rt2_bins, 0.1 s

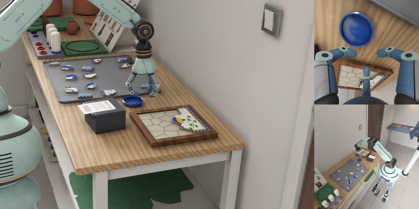R -44 -578 52, -9 -6 -99, -16 -98 7, 52, tips 0 -34 135, 29 18 135, -29 17 135. Base. Camera -1663 16 813, 84 -33 -42, -35 -94 4

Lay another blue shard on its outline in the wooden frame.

0 144 142 127 126 126 140 162 128 128 128 128 128 128 128 128 128 128 128 128
